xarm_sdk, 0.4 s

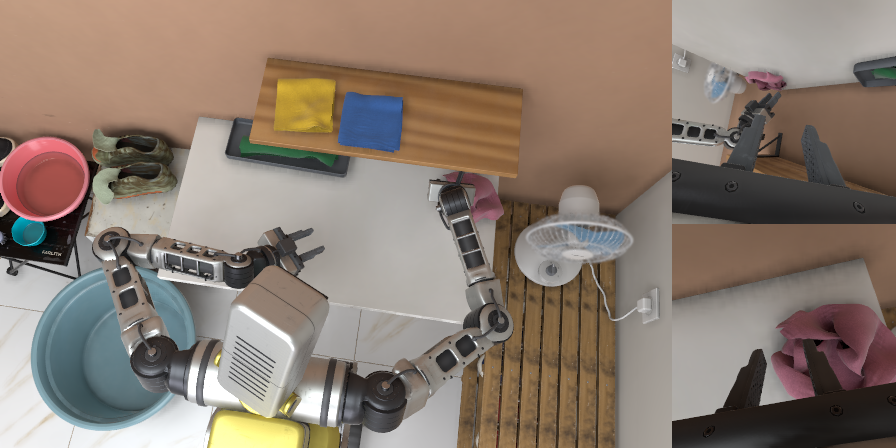R 638 -331 861, 58 1 -81, 3 -100 1, 40. L 389 -20 986, 58 -64 -50, 75 66 3, 40. Base. Camera -19 -168 2320, 32 7 -94, 16 -99 -2
right.set_servo_cartesian([638.3, -330.7, 860.8, 179.1, -35.5, 2.1])
right.set_gripper_position(312)
left.set_servo_cartesian([389.2, -20.2, 986.0, 176.1, 60.0, 127.7])
left.set_gripper_position(310)
base.move(0.0, 0.0, 0.0)

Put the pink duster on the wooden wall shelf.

right.set_servo_cartesian([652.4, -331.2, 858.9, 179.7, -35.1, 0.7])
left.set_servo_cartesian([389.1, -20.2, 986.0, 175.9, 60.0, 127.5])
